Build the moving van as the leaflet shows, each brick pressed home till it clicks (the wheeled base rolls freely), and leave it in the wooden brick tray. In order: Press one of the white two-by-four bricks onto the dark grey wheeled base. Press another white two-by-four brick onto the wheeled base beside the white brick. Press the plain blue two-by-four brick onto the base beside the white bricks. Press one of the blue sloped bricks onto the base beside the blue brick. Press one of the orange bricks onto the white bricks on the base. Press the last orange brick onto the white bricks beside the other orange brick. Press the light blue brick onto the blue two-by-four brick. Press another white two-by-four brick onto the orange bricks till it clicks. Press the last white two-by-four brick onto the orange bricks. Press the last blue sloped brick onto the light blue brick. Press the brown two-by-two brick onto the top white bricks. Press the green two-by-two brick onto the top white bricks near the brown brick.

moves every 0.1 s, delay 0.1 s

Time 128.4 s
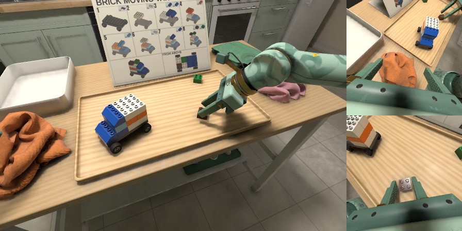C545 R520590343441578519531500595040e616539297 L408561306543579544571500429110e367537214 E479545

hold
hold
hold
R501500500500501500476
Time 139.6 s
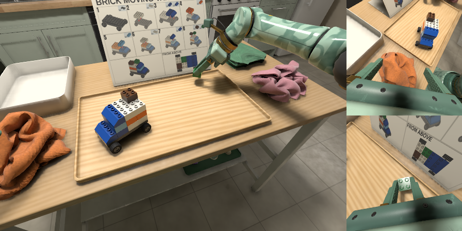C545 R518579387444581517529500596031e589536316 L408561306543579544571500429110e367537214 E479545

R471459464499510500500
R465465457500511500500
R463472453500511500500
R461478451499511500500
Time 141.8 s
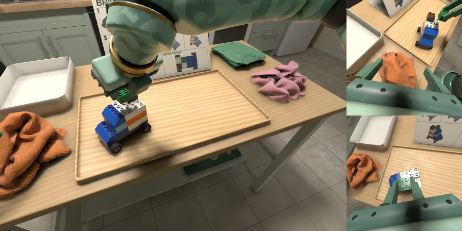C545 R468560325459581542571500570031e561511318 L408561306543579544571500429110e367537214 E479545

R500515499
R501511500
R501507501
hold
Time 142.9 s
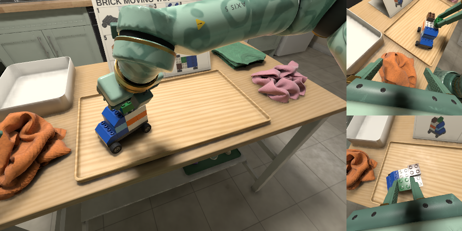C545 R468567325459581542572500570031e560514319 L408561306543579544571500429110e367537214 E479545

R500502501
R500502500
hold
R500501500
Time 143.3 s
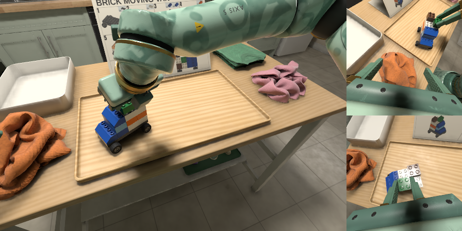C545 R468568326459581542572500570031e560515319 L408561306543579544571500429110e367537214 E479545

R500501499
R501502498
R501504499
R501507500499500499500
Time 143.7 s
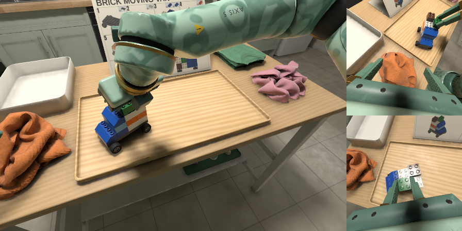C545 R467568326459581543572500570031e560515319 L408561306543579544571500429110e367537214 E479545

R500510500498500499500
R500512500498500498500
hold
hold
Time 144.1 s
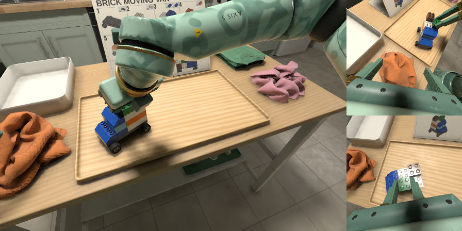C545 R467569326459581542572500570031e560516320 L408561306543579544571500429110e367537214 E479545

R501506501499500499500
R501502500499500500500
R501501500
hold
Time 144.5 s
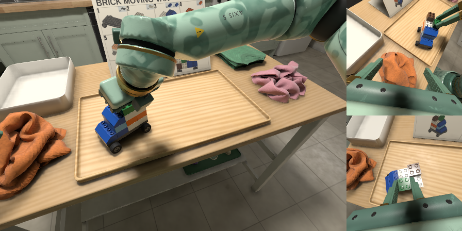C545 R468569326459581542572500570031e561515319 L408561306543579544571500429110e367537214 E479545

R500501500500500500500
hold
hold
hold
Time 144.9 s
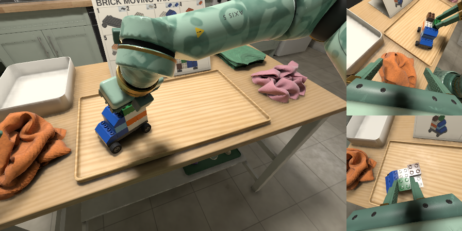C545 R467569326459581542572500570031e560516319 L408561306543579544571500429110e367537214 E479545

R500501500500500500510
R500501500500500500507
hold
R501492499
R501482499
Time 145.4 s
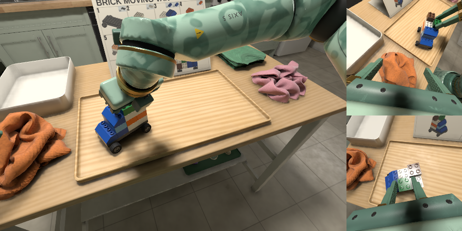C545 R467569326459581542571500570038e561515319 L408561306543579544571500429110e367537214 E479545

R502470498
R504460496500500500540
R510458489500500500540
R517462482500500500540e515476487
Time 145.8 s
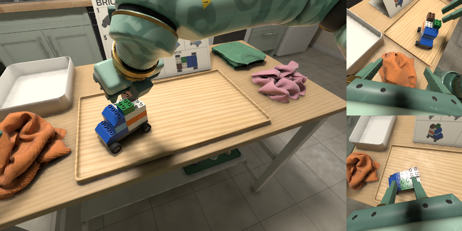C545 R469556325459581542572500570070e563508316 L408561306543579544571500429110e367537214 E479545

R519474480500500500532
R517487483
R511496489
R505499495
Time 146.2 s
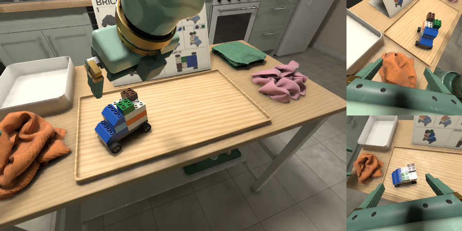C545 R476546317458580542572500570110e569503313 L408561306543579544571500429110e367537214 E479545

hold
R500500499
hold
hold
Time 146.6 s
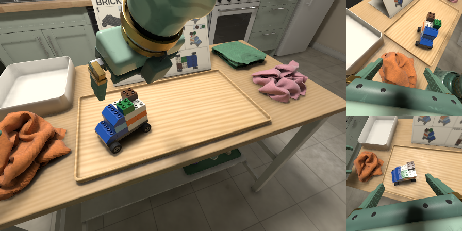C545 R476546317459581542572500570110e569502313 L408561306543579544571500429110e367537214 E479545

hold
hold
hold
hold
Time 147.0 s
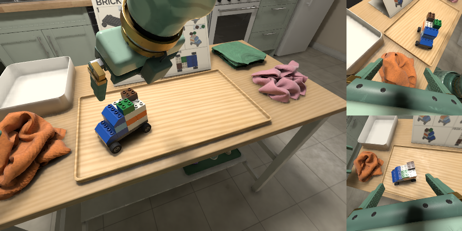C545 R476546317459581542572500570110e569502313 L408561306543579544571500429110e367537214 E479545

hold
hold
hold
hold
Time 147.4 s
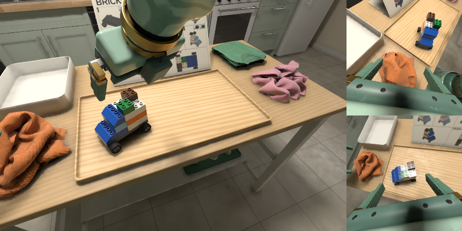C545 R476546317459581542572500570110e569502313 L408561306543579544571500429110e367537214 E479545

done
